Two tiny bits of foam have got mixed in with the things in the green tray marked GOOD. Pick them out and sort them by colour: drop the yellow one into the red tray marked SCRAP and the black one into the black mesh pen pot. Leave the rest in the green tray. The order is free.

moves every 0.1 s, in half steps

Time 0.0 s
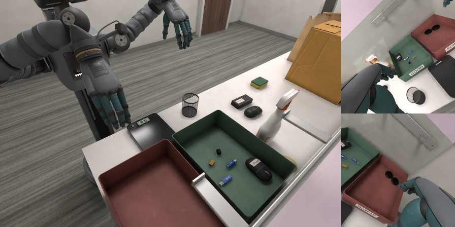C543 R462583339500600500560500420096t515488623i521606624m504606625r487607622l472604602e385559345 L500570427500600500441500580096t515512623i521394624m504394625r487393622l472396602e477557503

R496500501 L496500501
Lm500502500
Li498500500m500519499r500511501l500502501
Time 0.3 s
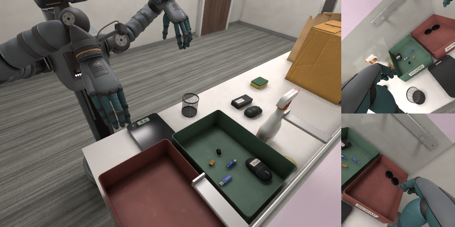C543 R462583339500600500560500420096t515488623i521606624m504606625r487607622l472604602e385559345 L500571427500600500441500580096t515512623i521394624m504395625r487393622l472396602e477557503

L498498501i496500500m500544485r500542494l502524507
R497498500 Li495500500m501555462r502564467l506554496
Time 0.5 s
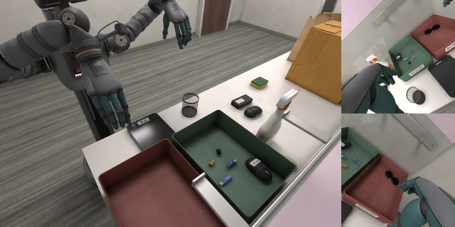C543 R462583339500600500559500420096t515488623i521606624m504606625r487607622l472604602e385559345 L500570427500600500441500580092t515512623i519394624m504416623r487409622l472402605e477557503

Lm502542456r503551448l507561468
Li498500500m502518468r502524456l504538454
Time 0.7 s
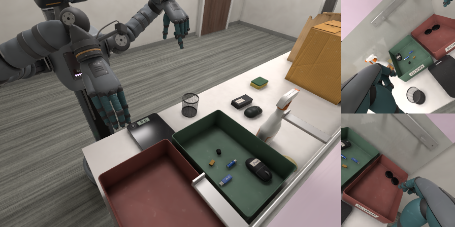C543 R462583339500600500559500420096t515488623i521606624m504606625r487607622l472604602e385559345 L500570427500600500441500580072t515512623i516396624m505455585r490460581l478458587e477557503

Lm501504487r501504479l502512463
Lm501501494l500500483
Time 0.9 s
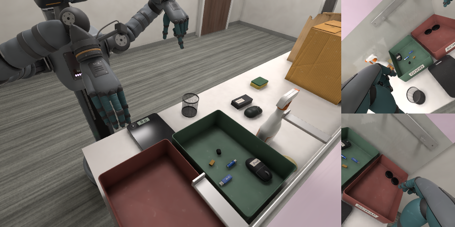C543 R462583339500600500559500420096t515488623i521606624m504606625r487607622l472604602e385559345 L500570427500600500441500580072t515512623i516395624m506456578r490461571l478461563e477557503

Li500501500m500500496r500499495l501500494
R496500501 L498514501t500494501i500506501
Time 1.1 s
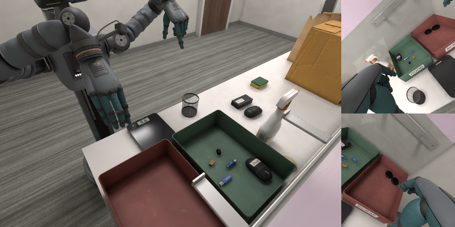C543 R462583339500600500559500420096t515488623i521606624m504606625r487607622l472604602e385559345 L500570427500600500441500580072t515512623i516395624m506456576r490461569l479461560e477557503

R493500498 L503536500t500489501i500511501
R492500496 L507554499500498500500t500488501i500515501r500500499
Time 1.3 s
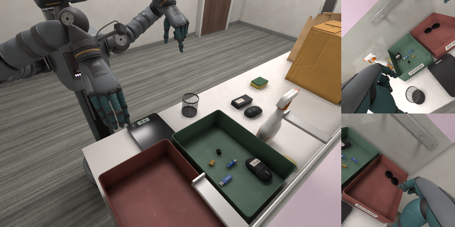C543 R461583339500600500559500420096t515488623i521606624m504606625r487607622l472604602e385559345 L501576427500600500440500580059t515504624i516404625m506456575r490460566l479461559e479560504

R492500496 L510562500498496501500t500487500i500514500
R490500498 L510566500497496503500t500487500i500513500e513554507
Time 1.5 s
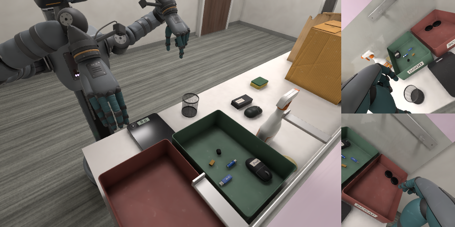C543 R461583338500600500559500420096t515488623i521606624m504606625r487607622l472604602e384560344 L503583426499600499439500579047t515497624i516413625m506456575r490460566l479461559e482567504

R489498496 L509574498497494503500t500487500i500513500e482520525
R488498494 L512582498497490503500t500487500i500513500e467500532
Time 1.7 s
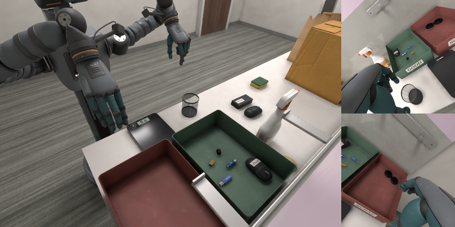C543 R460583338500600500559500420096t515488623i521606624m504606625r487607622l472604602e383560344 L504589426498600498438500578038t515491624i516419625m506456575r490460566l479461559e480570506

R487498493 L517586492495488504500t500489500i500505500
R487500493 L524588478494488505500t500492500i500505500
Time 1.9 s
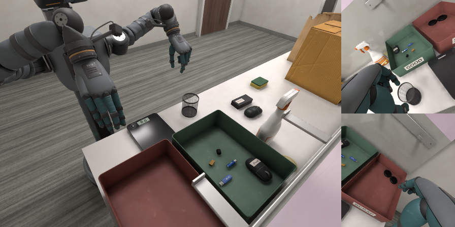C543 R458583337500600500559500420096t515488623i521606624m504606625r487607622l472604602e382560343 L506601425496600495433501575026t515482624i516425625m506456575r490460566l479461559e477570509

R485500491 L530584463491486505500t500495499i500508499m500500499r500500499
R484500490 L534574447491486505500t500501500i499501500
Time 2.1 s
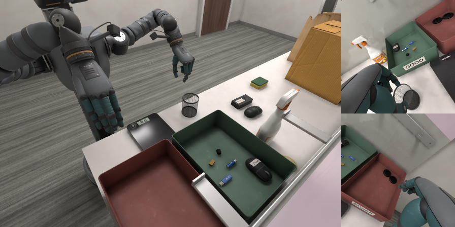C543 R457583336500600500559500420096t515488623i521606624m504606625r487607622l472604602e381560343 L510611420494600492430502571021t515479624i516430625m506456574r490460566l479461559e479570507

R481500489 L536558433492484506500t500499500i500501500
R481500489 L537542422492484506500t501486497i501512497m500500498r500500498l500499499
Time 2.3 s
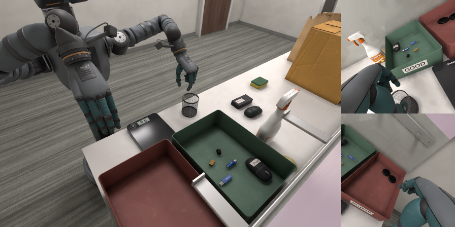C543 R456583335500600500560500420096t515488623i521606624m504606625r487607622l472604602e379561342 L513615414493599489427502568023t515480624i515429625m506456574r490460566l479461559e486575502

R480500488 L539528415491484505500t500499500i500499500m500500501r500500501l500499500
R478500489 L540516412491482505500m500500501r500500501e555590405
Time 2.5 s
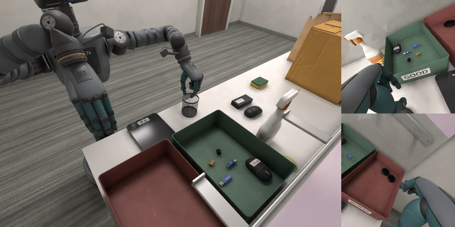C543 R454584333500600500559500420096t515488623i521606624m504606625r487607622l472604602e378561342 L519619402490598485422502562014t515474623i516433624m506456574r490460566l479461559e494585493

R478498489 L538510410492482506500t499507502l500500501
R480498488 L536508410492482506500
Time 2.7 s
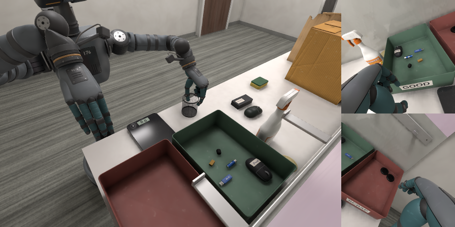C543 R452583331500600500559500420096t515488623i521606624m504606625r487607622l472604602e375561341 L524621391489598481418501557022t515479624i515428625m506456574r490460566l479461559e498594481

R481500489 L536514410491484505500
R484500493 L537520412491484505500
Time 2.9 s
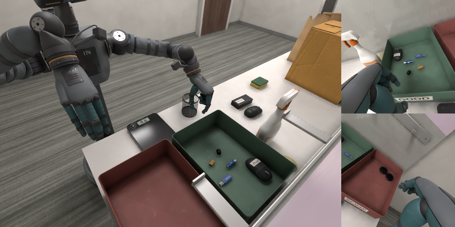C543 R450583330500600500559500420096t515488623i521606624m504606625r487607622l472604602e374562340 L528622381488597477415501552022t515479625i515428625m506456574r490460566l479461560e500599470

R484498493 L536528414491484505500
R484498493 L536536417493486503500
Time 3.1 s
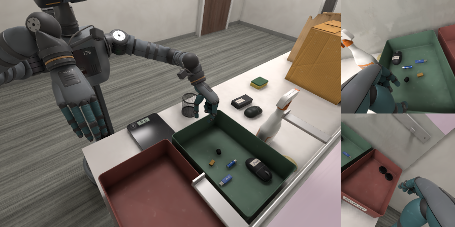C543 R449583329500600500559500420096t515488623i521606624m504606625r487607622l472604602e372562340 L532626371487596474412501547022t515479625i515428625m506456574r490460566l479461560e501603460

R487500493 L536546423493488503500
R488500494 L534556427493488503500
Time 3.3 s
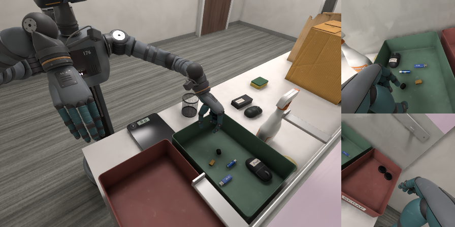C543 R447583328500600500559500420096t515488623i521606624m504606625r487607622l472604602e371562340 L536632363486595471410500543022t515479625i515428625m506456574r490460566l479461560e500605451

R489500496 L533564432494490502500
R490498498 L529566441
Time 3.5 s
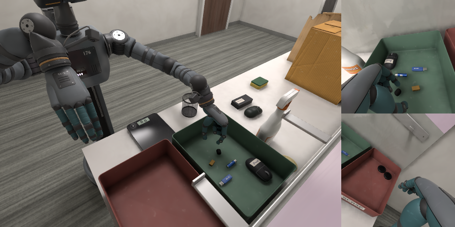C543 R447583328500600500559500420096t515488623i521606624m504606625r487607622l472604602e370562339 L540639355486594469409500541022t515479625i515428625m506456574r490460566l479461560e498607443

R490498498 L525560454499496498500
L518546468
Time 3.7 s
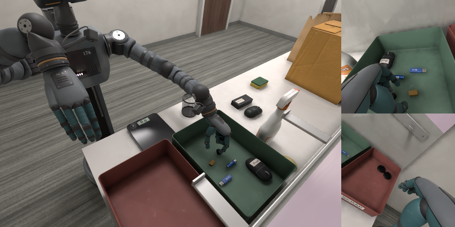C543 R446583327500600500559500420096t515488623i521606624m504606625r487607622l472604602e370562339 L543646350487594469408500540022t515479625i515428625m506456574r490460566l479461560e495608436

R494500499 L509528482
L503510495
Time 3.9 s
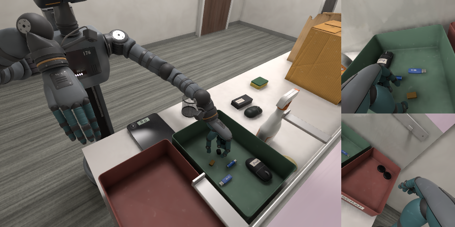C543 R446583327500600500559500420096t515488623i521606624m504606625r487607622l472604602e369562339 L544648348487594469408500539022t515479625i515428625m506456574r490460566l479461560e494608433

L498502501500500500500
L497498503
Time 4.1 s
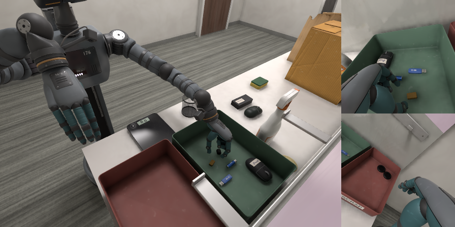C543 R446583327500600500559500420096t515488623i521606624m504606625r487607622l472604602e369562339 L544648348487594469408500540022t515479625i515428625m506456574r490460566l479461560e494608433

hold
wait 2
R494498502 L495498504
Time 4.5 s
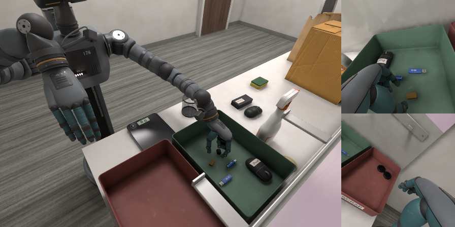C543 R446583327500600500559500420096t515488623i521606624m504606625r487607622l472604602e369562339 L544648348487594469408500539022t515479625i515428625m506456574r490460566l479461560e494608432

hold
hold
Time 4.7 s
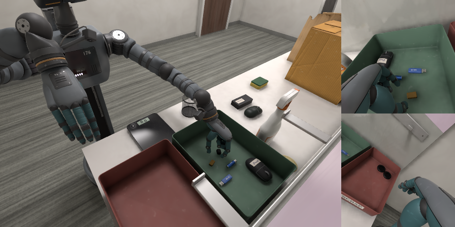C543 R445583327500600500559500420096t515488623i521606624m504606625r487607622l472604602e369562339 L544648349487594469408500539022t515479625i515428625m506456574r490460566l479461560e494608433

hold
R498500501
L495500497
L492502493
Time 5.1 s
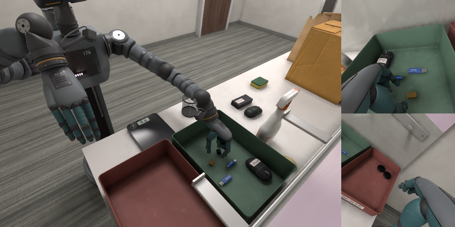C543 R445583327500600500559500420096t515488623i521606624m504606625r487607622l472604602e369562339 L544648348487594469408500539022t515479625i515428625m506456574r490460566l479461560e494608432

L492502493
L492504493
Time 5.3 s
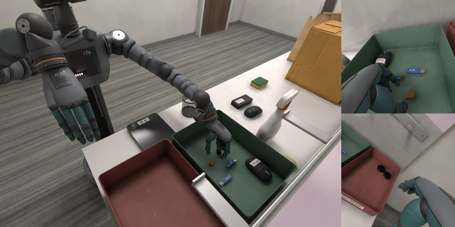C543 R445583327500600500559500420096t515488623i521606624m504606625r487607622l472604602e369562339 L543649347487594469408500539022t515479625i515428625m506456574r490460566l479461560e493608432

L492504493
L492504493
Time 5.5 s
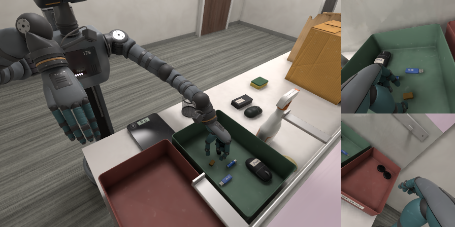C543 R445583327500600500559500420096t515488623i521606624m504606625r487607622l472604602e369562339 L543649346487594469408500539022t515479625i515428625m506456574r490460566l479461560e493608431

L492504493
L492504493498500501500
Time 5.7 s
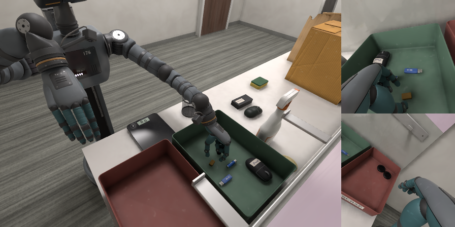C543 R445583327500600500559500420096t515488623i521606624m504606625r487607622l472604602e369562339 L542650345487594469408500539022t515479625i515428625m506456574r490460566l479461560e492609430

L492502493
L492502493
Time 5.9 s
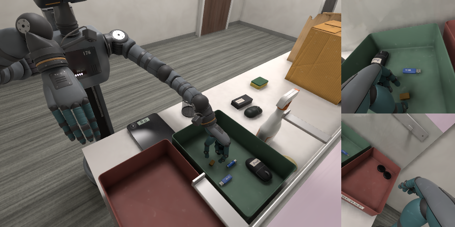C543 R445583327500600500559500420096t515488623i521606624m504606625r487607622l472604602e369562339 L541651344486594468408500539022t515479625i515428625m506456574r490460566l479461560e492609429

L492506496
L494508499
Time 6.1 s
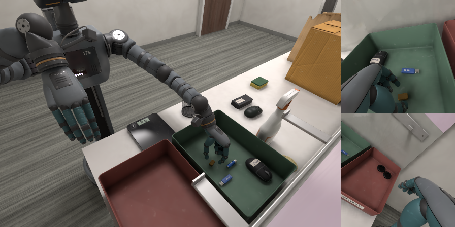C543 R445583327500600500559500420096t515488623i521606624m504606625r487607622l472604602e369562339 L541651344486594468408500539022t515479625i515428625m506456574r490460566l479461560e491609428

L497510503
L497510503
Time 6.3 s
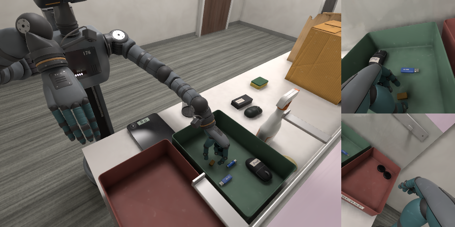C543 R445583327500600500559500420096t515488623i521606624m504606625r487607622l472604602e369562339 L541653343486594468408500539022t515479625i515428625m506456574r490460566l479461560e491609428

L497510503
L497508503
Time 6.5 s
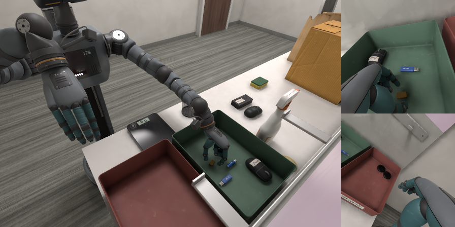C543 R445583327500600500559500420096t515488623i521606624m504606625r487607622l472604602e369562339 L541654343486594468408500539022t515479625i515428625m506456574r490460566l479461560e491610428

L497508503
L497510503
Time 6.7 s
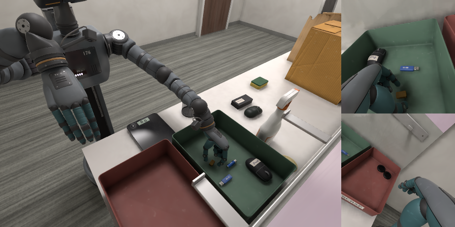C543 R445583327500600500559500420096t515488623i521606624m504606625r487607622l472604602e369562339 L541655343486594468408500539022t515479625i515428625m506456574r490460566l479461560e491610428

L497510503
L497508503
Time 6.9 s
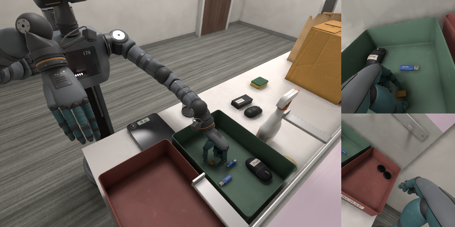C543 R445583327500600500559500420096t515488623i521606624m504606625r487607622l472604602e369562339 L541656343486594468408500539022t515479625i515428625m506456574r490460566l479461560e490610427

L497514503
L497498503t500499499
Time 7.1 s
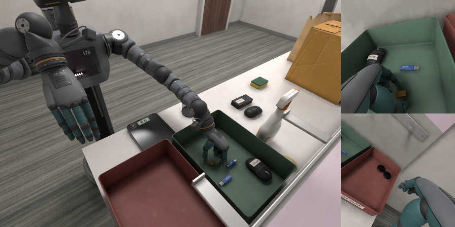C543 R445583327500600500559500420096t515488623i521606624m504606625r487607622l472604602e369562339 L541656343486594468408500540023t515480625i515428625m506456574r490460566l479461560e490610427

hold
hold
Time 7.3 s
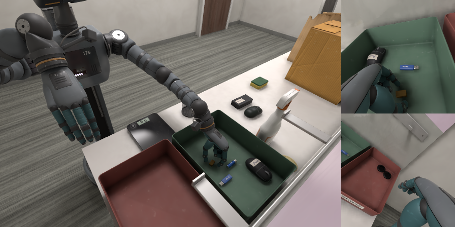C543 R445584327500600500559500420096t515488623i521606624m504606625r487607622l472604602e369563339 L541656343486594469408499539021t515478624i515428625m506456574r490460566l479461560e490610427

hold
hold
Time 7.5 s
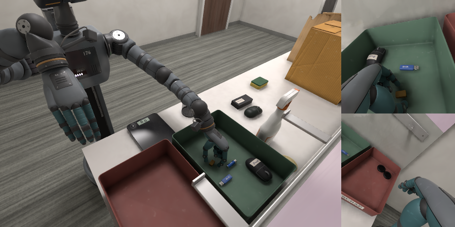C543 R445583327500600500559500420096t515488623i521606624m504606625r487607622l472604602e369562339 L541656343486594468408500539021t515478624i515428625m506456574r490460566l479461560e490610427

L497498503
Lt500499500i500502500
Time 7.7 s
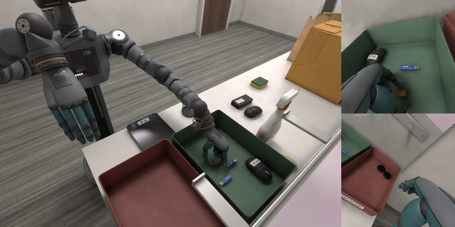C543 R445583327500600500559500420096t515488623i521606624m504606625r487607622l472604602e369562339 L541656343486594468408500539021t515478624i515428625m506456574r490460566l479461560e490610427

Lt500497500i500504500
L497496503
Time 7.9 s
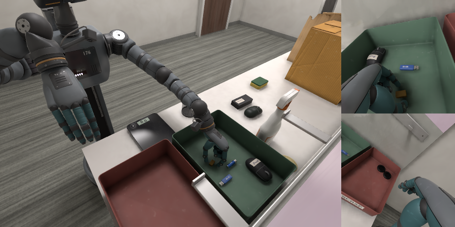C543 R445583327500600500559500420096t515488623i521606624m504606625r487607622l472604602e369562339 L541656343486594468408500539019t515477624i515430625m506456574r490460566l479461560e490610427

Lt500497500i500504500
Lt500497500i500504500
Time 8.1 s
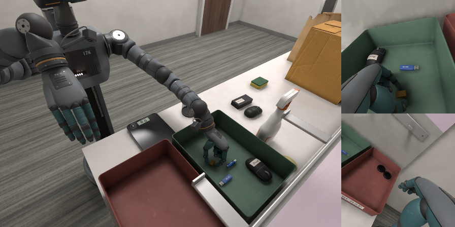C543 R445583327500600500559500420096t515488623i521606624m504606625r487607622l472604602e369562339 L541656343486594468408500539016t515475624i516432625m506456574r490460566l479461560e490610427

hold
Lt500497500i500504500
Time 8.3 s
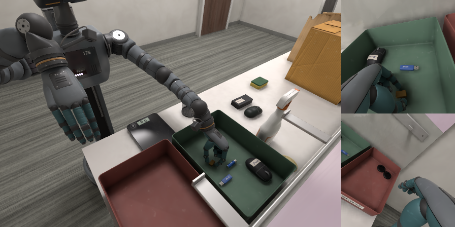C543 R445583327500600500559500420096t515488623i521606624m504606625r487607622l472604602e369562339 L541656343486594468408500539014t516474624i516434625m506456574r490460566l479461560e490610427

Li500504500
Lt500497500i500504500
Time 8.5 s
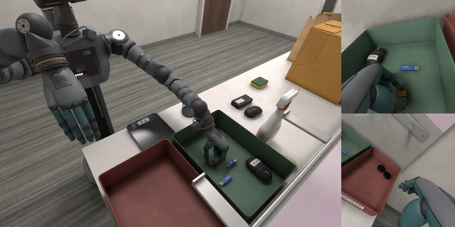C543 R445583327500600500559500420096t515488623i521606624m504606625r487607622l472604602e369562339 L541656343486594468408500539011t516472624i516437625m506456574r490460566l479461560e490610427

Li500504500
Lt499497500i500504500
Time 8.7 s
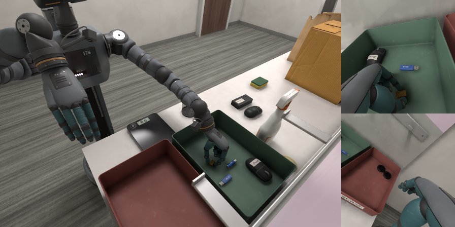C543 R445583327500600500559500420096t515488623i521606624m504606625r487607622l472604602e369562339 L541656343486594468408500539008t516471624i516439625m506456574r490460566l479461560e490610427

Lt499497500i500504500
Lt499497500i500505500
